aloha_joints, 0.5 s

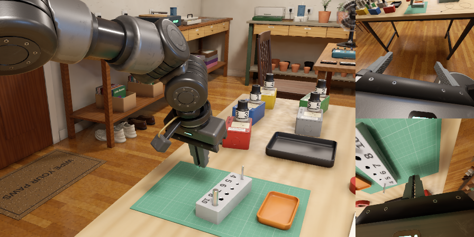R joints -61 133 30 63 -34 30 -62, 678 -566 56, 44 9 -89, -5 100 8, 4. L joints 126 47 -138 144 0 -17 -103, 418 91 132, 33 -80 -50, -93 -19 -31, 110. Torso joints 568. Camera 107 -892 385, 78 53 -34, 56 -83 0
[2.195, 0.817, -2.411, 2.510, -0.001, -0.292, -1.790, 1.00, -1.057, 2.320, 0.532, 1.093, -0.595, 0.518, -1.088, 0.04, 0.568]

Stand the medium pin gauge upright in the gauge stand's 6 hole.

[2.193, 0.816, -2.410, 2.510, 0.000, -0.294, -1.792, 1.00, -0.996, 2.192, 0.707, 1.298, -0.757, 0.126, -0.250, 0.00, 0.568]
